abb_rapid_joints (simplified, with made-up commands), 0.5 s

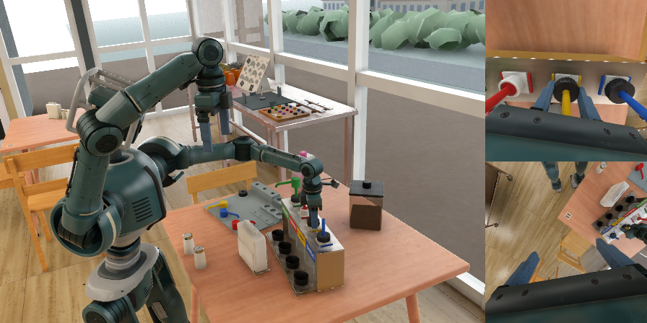R joints 155 7 -125 52 -27 115 -141, 406 -94 1466, 0 0 -100, 0 100 0, 110. L joints 84 43 -87 68 86 -86 -136, 570 314 1004, 1 0 -100, 32 -95 0, 43. Torso joints 482. Base. Camera 788 -996 1804, -31 87 -38, 95 30 -8
T_ROB_R: MoveAbsJ [154.5,7.2,-125.2,52.4,-27.4,115.0,-141.3], v10, fine, tool0;
T_ROB_R: g_MoveTo 110.0;
T_ROB_L: MoveAbsJ [83.6,42.7,-87.4,68.1,86.1,-86.3,-136.2], v10, fine, tool0;
T_ROB_L: g_MoveTo 43.0;
Set_torso [481.8];
Set_base [0.0,0.0,0.0];

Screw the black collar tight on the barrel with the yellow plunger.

T_ROB_R: MoveAbsJ [154.5,7.2,-125.2,52.3,-27.4,115.1,-141.4], v10, fine, tool0;
T_ROB_L: MoveAbsJ [83.8,42.5,-87.8,67.8,86.6,-86.5,-169.9], v10, fine, tool0;
T_ROB_L: g_MoveTo 55.0;
Set_base [-0.2,0.0,0.0];
